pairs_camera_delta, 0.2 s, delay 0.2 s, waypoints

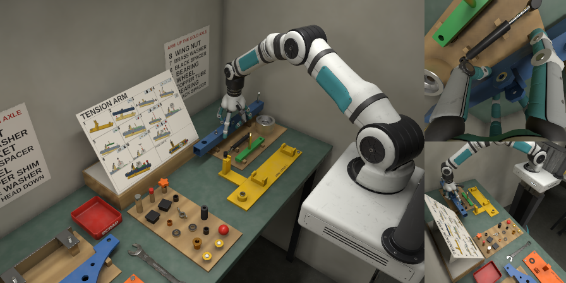R 86 -77 1532, -2 79 61, -78 -39 48, 36, tips 0 -25 146, 92 -30 144, 14 23 145, -14 23 145, -92 -30 144. Base. Camera 953, 2 -79 -61

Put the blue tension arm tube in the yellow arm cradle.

position x=+43 y=-17 z=-94 rotation rx=+0.0 ry=-0.8 rz=-0.4 grip=-16 thumb thumb_x=+0 thumb_y=+28 thumb_z=-18 index index_x=-3 index_y=+1 index_z=+2 middle middle_x=-12 middle_y=-20 middle_z=-13 ring ring_x=+12 ring_y=-20 ring_z=-13 little little_x=+2 little_y=+1 little_z=+1 | base forward=+0 left=+0 turn_left=+0.0
